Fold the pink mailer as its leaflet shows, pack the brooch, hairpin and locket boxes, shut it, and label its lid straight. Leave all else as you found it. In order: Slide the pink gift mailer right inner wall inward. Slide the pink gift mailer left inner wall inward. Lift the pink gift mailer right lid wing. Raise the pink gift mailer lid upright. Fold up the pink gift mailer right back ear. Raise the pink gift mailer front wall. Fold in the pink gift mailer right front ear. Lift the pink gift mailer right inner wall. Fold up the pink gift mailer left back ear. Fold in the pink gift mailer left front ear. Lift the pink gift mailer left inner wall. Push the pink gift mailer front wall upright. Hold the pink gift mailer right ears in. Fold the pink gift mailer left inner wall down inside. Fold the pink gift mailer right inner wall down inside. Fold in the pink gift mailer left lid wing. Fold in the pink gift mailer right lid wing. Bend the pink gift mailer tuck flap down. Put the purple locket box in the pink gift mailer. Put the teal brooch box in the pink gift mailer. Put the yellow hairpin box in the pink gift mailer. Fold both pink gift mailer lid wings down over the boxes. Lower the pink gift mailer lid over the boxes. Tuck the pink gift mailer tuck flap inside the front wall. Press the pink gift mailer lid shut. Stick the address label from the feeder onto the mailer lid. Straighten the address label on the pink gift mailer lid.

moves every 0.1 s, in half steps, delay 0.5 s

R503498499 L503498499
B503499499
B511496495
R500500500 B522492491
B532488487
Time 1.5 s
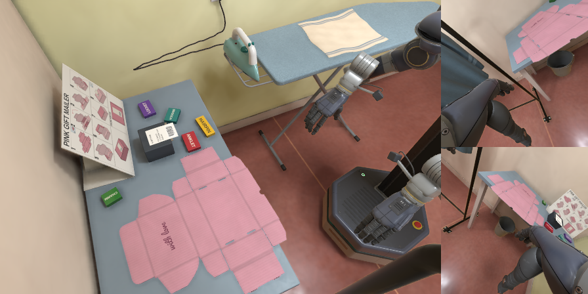C555 R594707419500600500415500448096t515488623i521606624m504606625r487607622l472604602e642707485 L609709326500600500585500552096t515512623i521394624m504394625r487393622l472396602e685713344

L494504500 B541484483
B547481480
B551480479
B553480478
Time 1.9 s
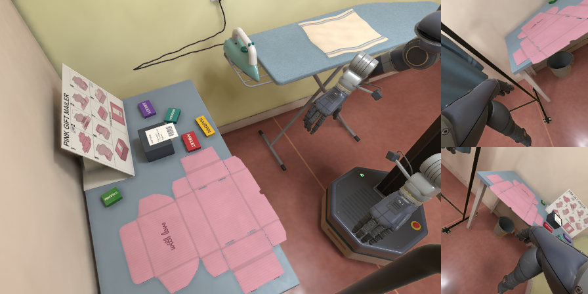C555 R592706419500600500414500449096t515488623i521606624m504606625r487607622l472604602e641707485 L606708326500600500586500551096t515512623i521394624m504394625r487393622l472396602e682713344

B554480478
B551480479
B546482480
B540485483
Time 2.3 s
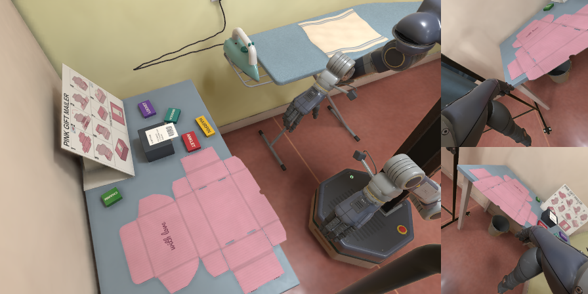C555 R571707422500600500411500454096t515488623i521606624m504606625r487607622l472604602e626707485 L580709329500600500589500546096t515512623i521394624m504394625r487393622l472396602e661713342

B532488487
B522491491
B511496495
hold
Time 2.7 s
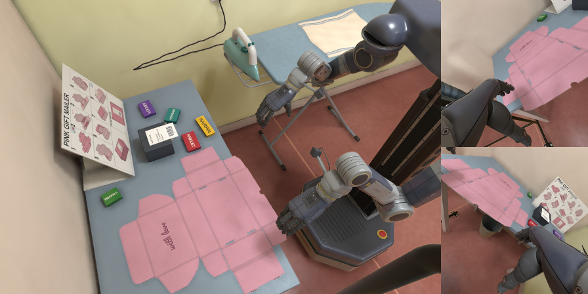C555 R547707428501600500408500460096t515488623i521606624m504606625r487607622l472604602e607707487 L550709333501600500592500540096t515512623i521394624m504394625r487393622l472396602e631713341

hold
hold
hold
hold
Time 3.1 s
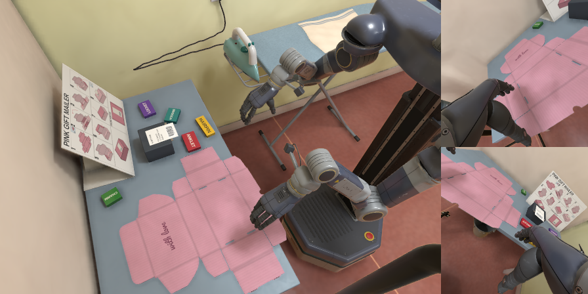C555 R534707432501600500407501463096t515488623i521606624m504606625r487607622l472604602e594707488 L533709338501600500593499537096t515512623i521394624m504394625r487393622l472396602e612713342

hold
hold
hold
hold
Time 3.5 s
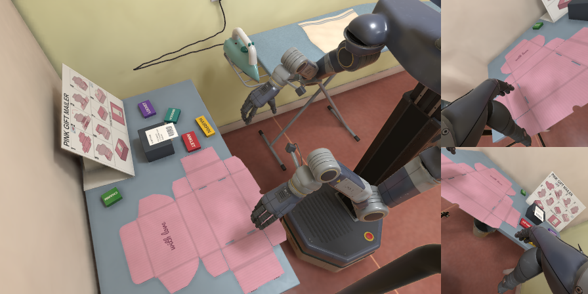C555 R536706431500600500407500463096t515488623i521606624m504606625r487607622l472604602e594707488 L535708337500600500593500537096t515512623i521394624m504394625r487393622l472396602e612713342

hold
L500500500
L492498500
L480496498503500499500e481488488
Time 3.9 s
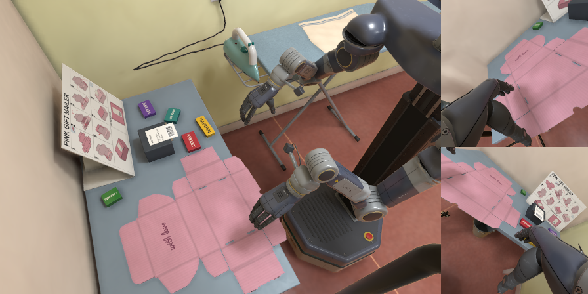C555 R535707432500600500407500463096t515488623i521606624m504606625r487607622l472604602e594707488 L534709337500600500593500537096t515512623i521394624m504394625r487393622l472396602e612713342

L466496496503500497500e470478474
L453494489504500495500e463470465
L446494479504498495500e456462459
L446492466504494493500e457454451
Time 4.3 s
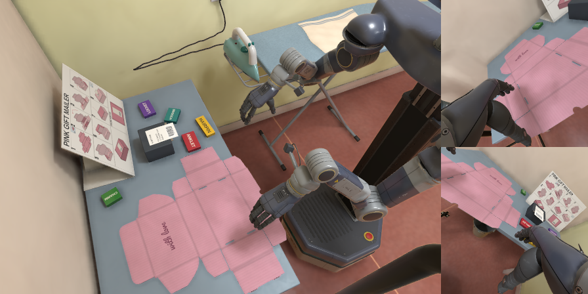C555 R535707431500600500407500463096t515488623i521606624m504606625r487607622l472604602e594707488 L534709337500600500593500537096t515512623i521394624m504394625r487393622l472396602e612713342

L449492450503490490500e458446441
L454494433501486490500e464442434
L463494417501482490500e472440435
L475492406501478490500e481438435
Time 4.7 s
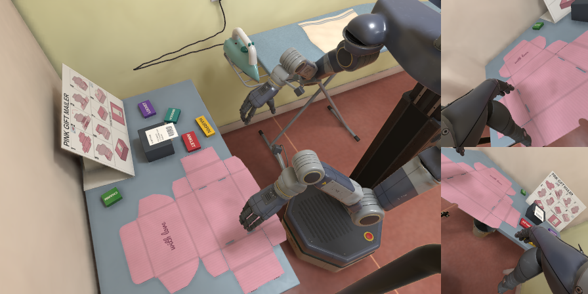C555 R535707431500600500407500463096t515488623i521606624m504606625r487607622l472604602e594707488 L525708336504600502593496537096t515512623i521394624m504394625r487393622l472396602e606708337

L486492403501476490500e488440439
L497490409500478492500e495448450
L503490423499482496500e497460461
L505492445499486497500e500472473
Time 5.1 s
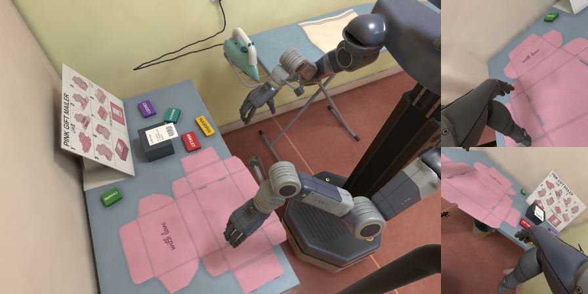C555 R535707431500600500407500463096t515488623i521606624m504606625r487607622l472604602e594707488 L513707321513599505587486546096t515512623i521394624m504394625r487393622l472396602e595693321

L505496472501492498500e500484485
L503498490500496500500
hold
hold
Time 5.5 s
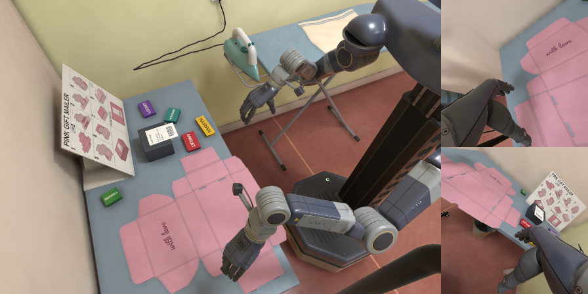C555 R535707431500600500407500463096t515488623i521606624m504606625r487607622l472604602e594707488 L511705303518598508578481559096t515512623i521394624m504394625r487393622l472396602e594684312

hold
hold
hold
L504496501
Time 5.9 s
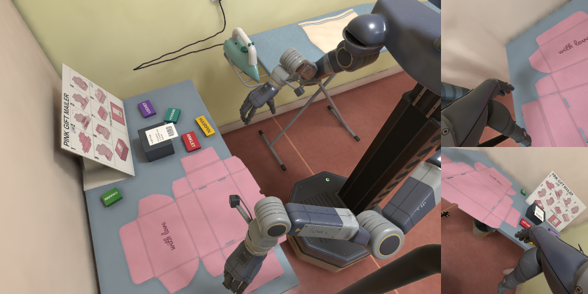C555 R535707431500600500407500463096t515488623i521606624m504606625r487607622l472604602e594707488 L511704297519598509575480563096t515512623i521394624m504394625r487393622l472396602e594680307

hold
L504498501
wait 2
R463508478501504498500t500505501i500495501m500494500r500494500l500496502 L490534505t500495501i500505501m500506500r500506500l500504502
R422516455504506495500t500512501i500488501m500488500r500488500l500491505 L480570510t500489501i500512501m500512500r500512500l500509505
R409520444504506493500t500512501i500487501m500488500r500488500 L473586512500502500500t500488501i500513501m500512500r500512500
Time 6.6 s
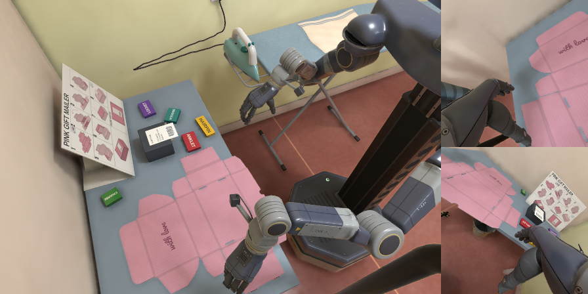C555 R535707431500600500407500463096t515488623i521606624m504606625r487607622l472604602e594707488 L512704297519598509575480563096t515512623i521394624m504394625r487393622l472396602e594680308

R409520444504508493500t500513500i500489500m500488500r500488500l501494503e404464472 L476578511t500487500i500511500m500512500r500512500l501506503
R410518446504508495500t500508500m500493500r500494500l501493503e412462468 L489546507m500507500r500506500l501507503
R412518447503508497500t500510500i500496500m500497500r500494500l501493502e421464458 Lt500490500i500505500m500503500r500506500l501507502
R412518447503508497500t500503500m500497500r500497500l500498501e428464450 Lt500497500i500502500m500503500r500503500l500502501
R410518446504508495500t500508500i500496500r500496500l500497500e430460442 Lt500492500i500504500r500504500l500503500
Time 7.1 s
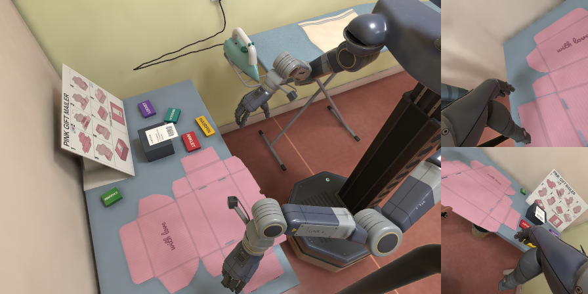C555 R527709427503600501406503466091t515494624i521599626m504600625r488600622l472600605e584704487 L509712299519598509575480563091t515506624i521401626m504400625r488400622l472400605e594682310

R408520446504508495500t501521498i500489500m500493500e434458437 Lt501479498i500511500m500507500
R408518446503508497500t500503500i500499500m500499500 Lt500497500i500502500m500501500r500502500
R410518446503508497500t500493500i500501500m500499500 L502498501t500507500m500501500
R411518449504508495500
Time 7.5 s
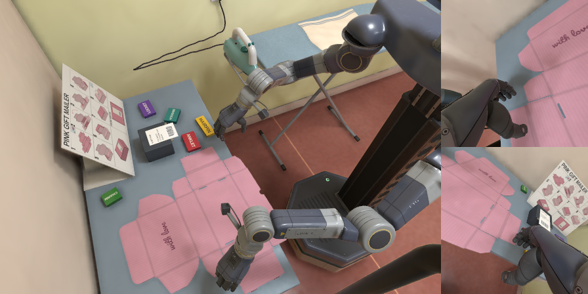C555 R506714415509600504405509471067t515507624i521588626m504589625r488589622l473590609e564696479 L506723300519598509575480563066t515493624i521412626m504411625r488411622l473410609e593684313

R418516453503508497500
R425514458503506499500
R445510468503504499500
R476502484
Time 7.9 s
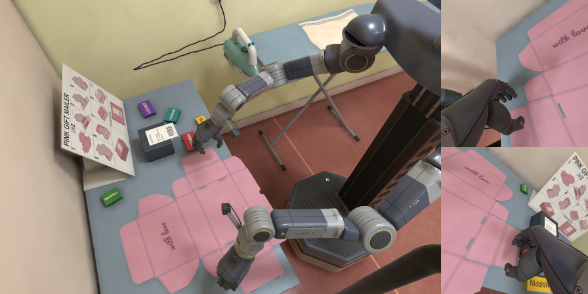C555 R486718403514599507404515477046t516522624i521581626m504584625r488585622l473587609e550687465 L506723300519598509575480563045t516478624i521420626m504416625r488415622l473413609e593684313

hold
R501498503
hold
hold
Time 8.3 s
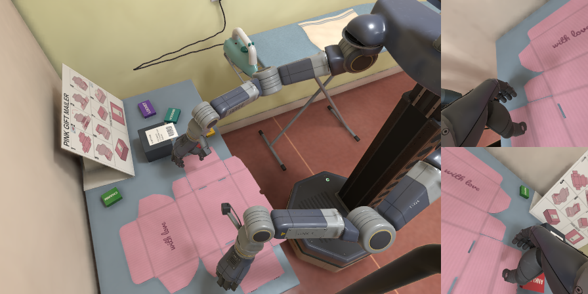C555 R468722392519598509404520483060t515510624i521584626m504585625r488585622l473587609e541676446 L506723300519598509575480563060t515490624i521416626m504415625r488415622l473413609e593684312

hold
hold
R506498502
hold
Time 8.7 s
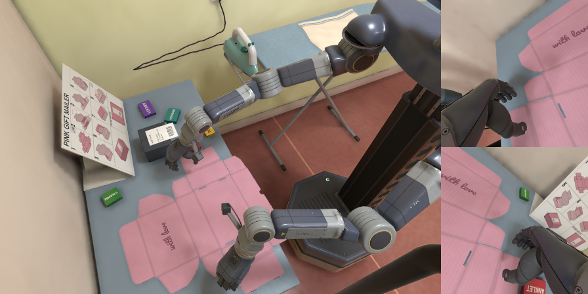C555 R464723390519598509403520484060t515510624i521584626m504585625r488585622l473587609e540674441 L506723300519598509575480563060t515490624i521416626m504415625r488415622l473413609e593684312

hold
hold
R505532504 L503532503
R509560505e509520499 L507562504
R507552504e507514498 L507554504
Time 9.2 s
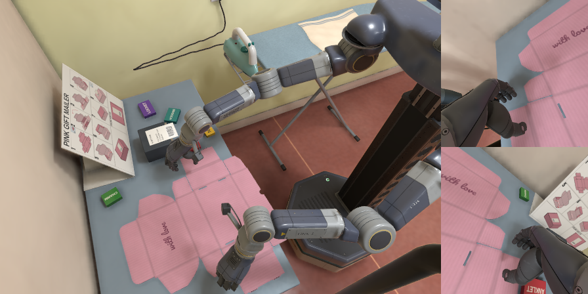C555 R464723390519598509403520484060t515510624i521584626m504585625r488585622l473587609e540674441 L506723300519598509575480563060t515490624i521416626m504415625r488415622l473413609e593684313

R505524504 L504526501
R506514502 L504514501
R506512502 L506512502
R506512502 L506514502
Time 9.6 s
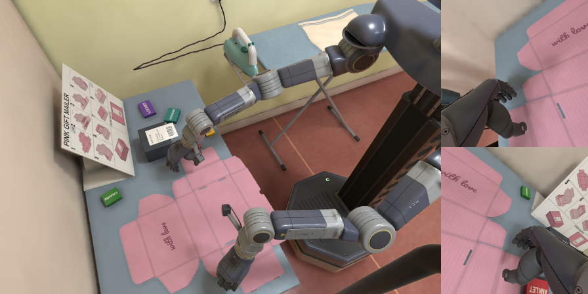C555 R465728390519598509403520484060t515510624i521584626m504585625r488585622l473587609e541675441 L506728301519598509575480563060t515490624i521416626m504415625r488415622l473413609e594685313

hold
R503512503
Li501499500
Ri501501500 L508512502i501498500
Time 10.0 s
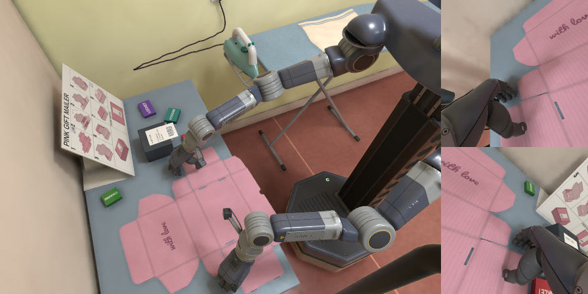C555 R465733390518598509403519484060t515510624i521584626m504585625r488585622l473587609e542678442 L506733301518598508575481563060t515490624i521416625m504415625r488415622l473413609e595688314

R513506506 L513508504
R522502509i501502500 L520502509
R536502511501502496500 L532502510501502496500
R550502514501504496500i500498500 L543502509
R558502516 L548502509501502496500
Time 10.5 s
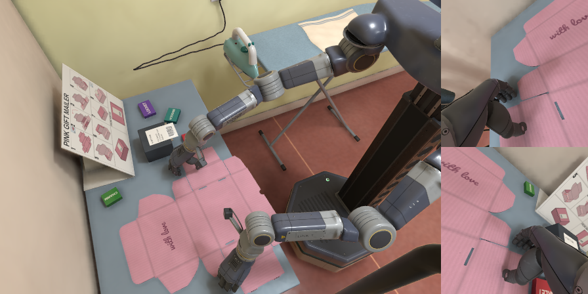C555 R465733390517598508403518483060t515510624i521583625m504585625r488585622l473587609e542678442 L506733301517598508576482563059t515490624i521417625m504415625r488415622l473413609e596689314

R556502516501504498500i500497500 L546504508501504496500i499503501
R554502515m500499500 L544504507
R553502512501502496500e516518528 L546504508501502498500
R553502512501504496500i499499500e515516526 L545504510501504498500i500503500e532520493
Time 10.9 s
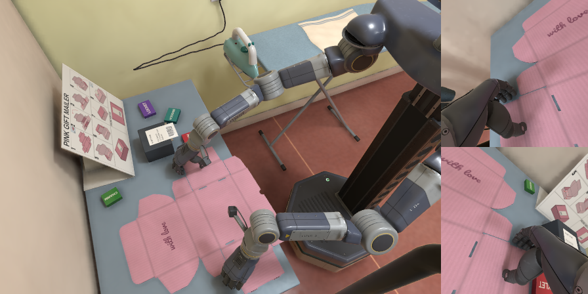C555 R470733392518598508403519485062t515510624i522587625m504585625r488585622l473587609e543681446 L510733302517598508576482562061t515490624i522413625m504415625r488415622l473413609e599692313

R551502512 L541504509501504496500
R533502508501502498500i499499501 L528504505
R513496504m500499500 L512498502i500502500
R498472499 L501474498
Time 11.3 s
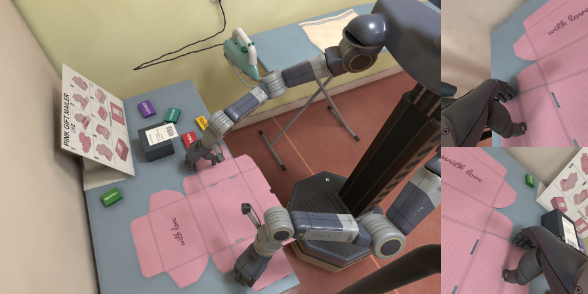C555 R482733395518598507403519487060t515510624i522584625m504585625r488585622l473587609e548688454 L519733304518598507577481561061t515490624i521414626m504415625r488415622l473413609e606698312

R490450497 L493450496
R495460496i501501499 L494460498i500499500
hold
hold
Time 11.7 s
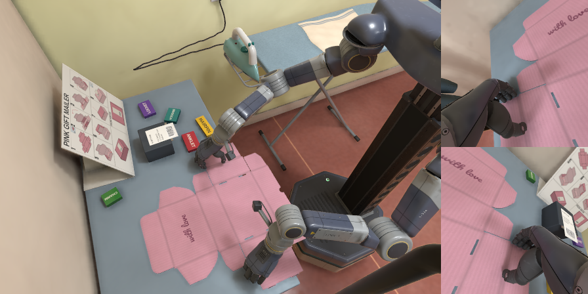C555 R490733397518598507402519489060t515510624i521584626m504585625r488585622l473587609e552692459 L526733306518598507578481559060t515491624i521416626m504415625r488415622l473413609e612702311

hold
hold
hold
R501498503
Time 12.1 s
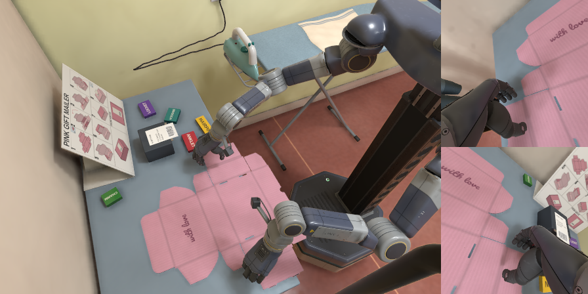C555 R488726396519598508403520489060t515510624i521584625m504584625r488585622l473587609e549689458 L525726305519598507578480559059t515491624i521417626m504415625r488415622l473413609e609699310

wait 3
R490494499487506494500 L509498518499516504500t500509500i500491500m500492500r500492500l500495499
R478490495474510490500 L514496534496530505500t500510500i500489500m500490500r500490500l500494499
R475488492468512488500 L517496539496534507500m500492500l500495499
R477488495469512486500 L517496541496534507500l500497499
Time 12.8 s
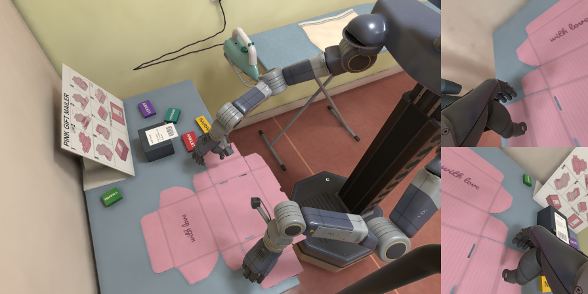C555 R488726397519598508403520489060t515510624i521584625m504584625r488585622l473587609e549689458 L525726305519598507578480559060t515491624i521416626m504415625r488415622l473413609e609699310

R477488495470512488500 L517496541496534507500l500498499
R477490493470512488500e494494498 L517496539496536505500
R477490493469512486500 L517496539496536505500
R477490495468512488500 L518496537496534507500
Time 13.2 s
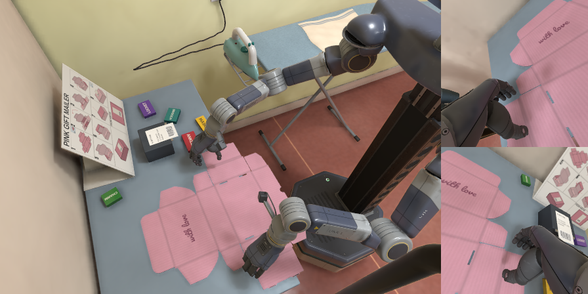C555 R485725395525597494403524491060t515510624i521584625m504584625r488585622l473587609e549689458 L526726309518598503587483547076t515499624i521407626m504407625r488407622l473407608e611701311

R477490493470512488500 L517498539496534507500e521508498
R478490491470512488500 L517498539496534505500
R478490491470512488500 L517498539496534505500
R479492493471512487500 L516496536496534507500
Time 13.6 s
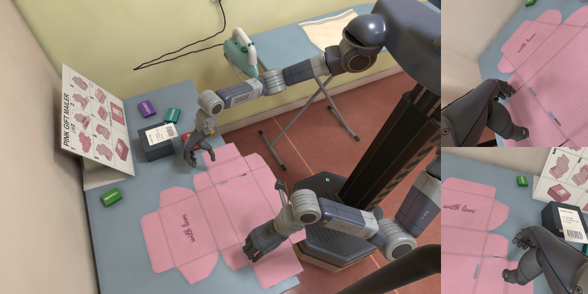C555 R480722393533589469406533493060t515510624i521584625m504584625r488585622l473587609e549688458 L529725318512599495597489522080t515501624i521406626m504406625r488405622l473407608e617706312

R479492493471514487500 L518496537496534507500
R480492491468514488500 L518498537496534505500
R480492491468512488500 L518496537496534505500
R480492491470512488500 L517496539496536505500
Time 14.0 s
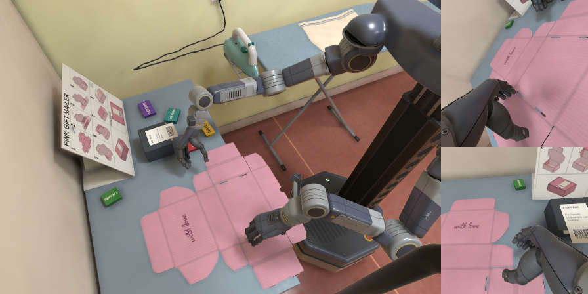C555 R474720390538576446409540493060t515510624i521584625m504584625r488585622l473587609e548687456 L533725327505599489600494496080t515501624i521406626m504406625r488405622l473407608e621708312

R480494491470512488500 L518498537496534505500
R484504491473512487500 L518498535498534508500
R492530487480510491500 L518498537496534507500
R495548484487506496500 L518496537496534507500
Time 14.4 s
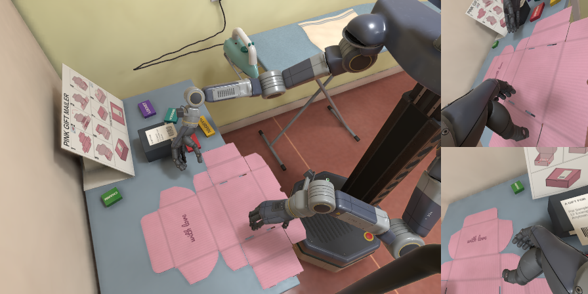C555 R469718388538556427413548491060t515510624i521584625m504584625r488585622l473587609e547687453 L536724335497599485595498470080t515501624i521406626m504406625r488405622l473407608e625710313

R499536491 L518496537496534505500
R501510496 L516498535496534505500
L518498535496536505500e499496491
L518498535496536505500e497494489
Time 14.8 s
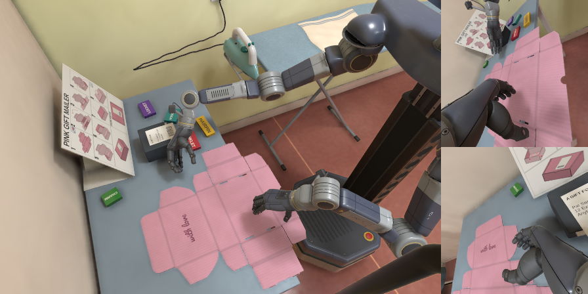C555 R464719384535534413417554487060t515510624i521584625m504584625r488585622l473587609e546685448 L539724344487598484582502443080t515501624i521406626m504406625r488405622l473407608e629712314

L515500532496534507500
L512512527496532507500
L510544520499520504500
L508568515500508500500
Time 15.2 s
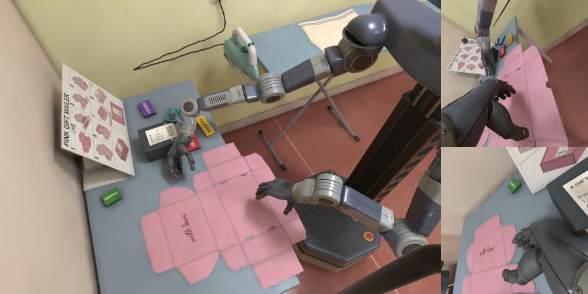C555 R463724383535531411417555487060t515510624i521584625m504584625r488585622l473587609e545684445 L542723351479597485566503425080t515501624i521406626m504406625r488405622l473407608e629712314

L506554508500502500500
L504530501
L503518499
L502516501
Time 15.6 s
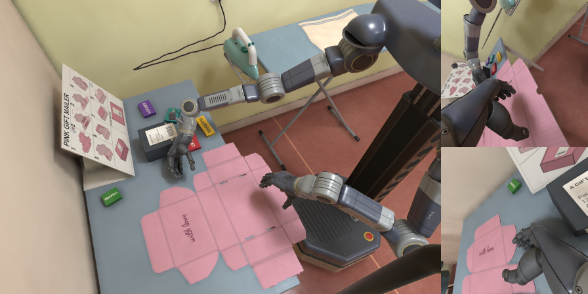C555 R463724383535531412417554487060t515510624i521584625m504584625r488585622l473587609e545684445 L544725358471595488545502411080t515501624i521406626m504406625r488405622l473407608e630712313

L502516501
R505498497 L503516499
R512498483 L503510499i500501499
R517498467
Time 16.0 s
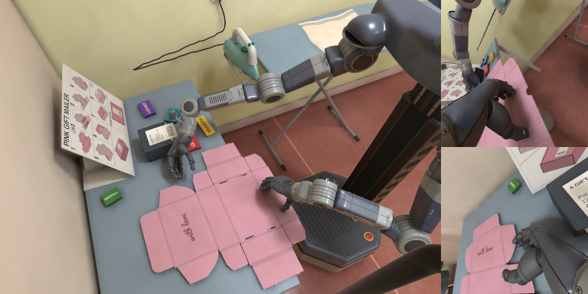C555 R463724383535531412417554487060t515510624i521584625m504584625r488585622l473587609e545684445 L545736360471595489544502410080t515500624i521405626m504406625r488405622l473407608e635716318

R519498460
R518498464 Li500499500
R511496478 L502500501
Lm500501500
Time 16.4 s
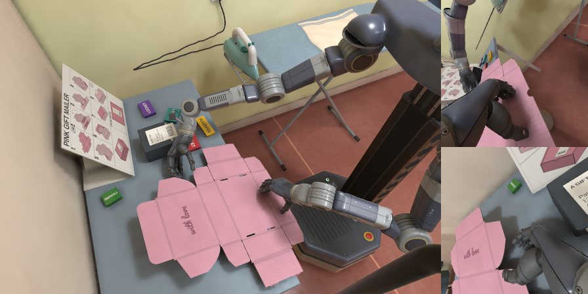C555 R464724381535531412417554487060t515510624i521584625m504584625r488585622l473587609e546685445 L545739360471595489544503410080t515500624i521406626m504405625r488405622l473407608e637717320

hold
hold
L492460493494500511500
L478424483487500521500
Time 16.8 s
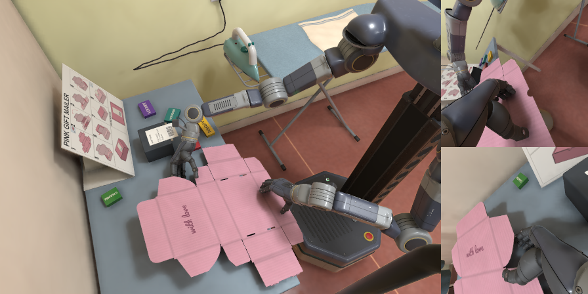C555 R467724374535531412417554487060t515510624i521584625m504584625r488585622l473587609e547688443 L545739360471595489544503410080t515500624i521406625m504405625r488405622l473407608e637717320

L460426468485502527500e468476463
L444448457487502527500
L435468448487500527500
Ri499500501 L434490450486500525500
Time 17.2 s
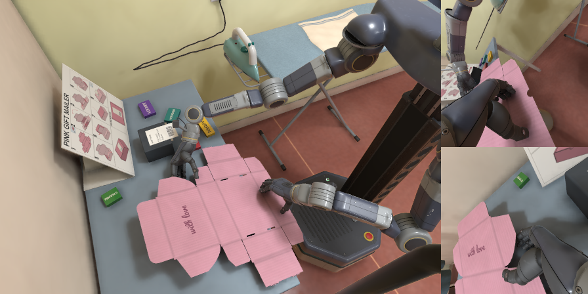C555 R467724374535531412417554487060t515510624i521584625m504584625r488585622l473587609e548689443 L545738360470595488544503410080t515500624i521405625m504406625r488405622l473407608e637717320

L456532465491500516500
R506498502497498501500 L481568481
R509492505491490508500i500499500 L495560494499500502500
R514486509486480517500 L500534500
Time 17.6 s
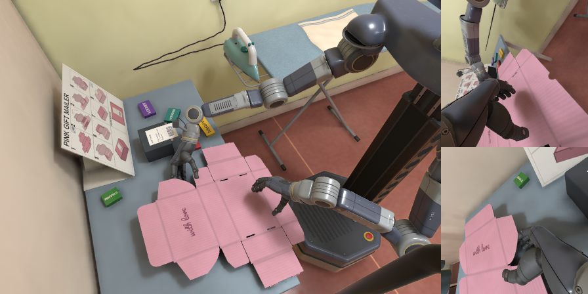C555 R467724374535531412417555487060t515510624i521584625m504584625r488585622l473587609e548689443 L533724351452585479543502410080t515500624i521405625m504406625r488405622l473407608e632713313

R516484509483476520500 L502524501
R516484509483476520500i501498500 L503528499i502500501
R520478509487474521500i501496500
R526472510491472520500i501495500 L501520498
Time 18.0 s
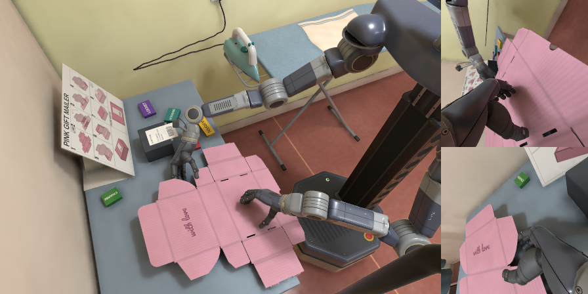C555 R467724374536530412417553484060t515510624i520585626m504584625r488585622l473587609e548689443 L524732344445579475543501410080t515500624i521405625m504406625r488405622l473407608e632713313

R532474512495472522500i501494500
R536480513499474525500i501493500
R538484514497478529500 Lt503500500i504499500
R539488515497482530500i501493499e530550530 Lt503500501i505499500
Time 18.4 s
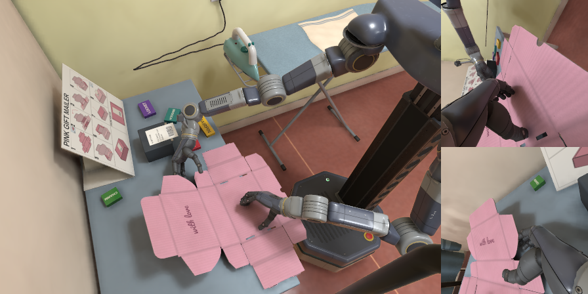C555 R471720377547526416415538464062t515510624i520588626m504584625r488585622l473587609e545684442 L524735345443578475543503410080t513501624i518406625m504406625r488405622l473407608e634714315

R544492514499484531500i500493499
R544494514498486533500i500493500 Lt504500501i506499501
R542498513496488534500
R544500514498490533500 Lt505500500i506499500
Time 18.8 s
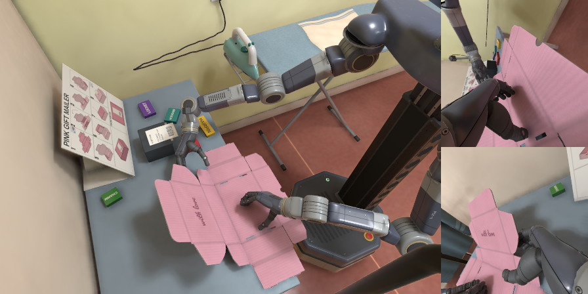C555 R478715381558534426418518445061t515510624i521587625m504584625r488585622l473587609e546686445 L524735345442578476542503410080t513501624i518406625m504406625r488405622l473407608e634714315

R546502514500490534500 Lt502498500i504501500m500501500
R547504517502492534500i500497500 Lt502490501i502505500m500503500
R547508517504494533500 Lt502483501i502509501m500504500
R545510516506492533500i499498500 Lt502488501i502507501m500502500
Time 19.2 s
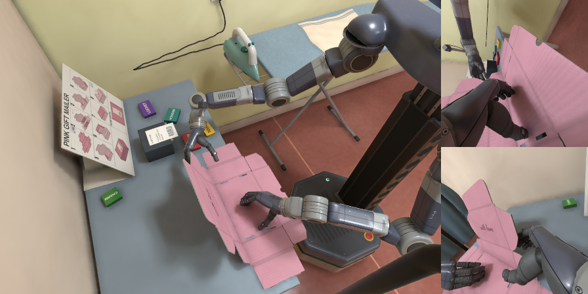C555 R486713384555546430422499438060t515510624i522584625m504584625r488585622l473587609e552694450 L524735345442578476543503410080t513501625i518406626m504406625r488405622l473407608e634714315

R541514515506492533500 Lt503495500i503505501
R537516516504492533500 Lt504501500i503503501m500498500
R535518515504492533500i500499500 Lt504503500i503502501
R532518512505492531500 Lt504504500i503501501m500498500
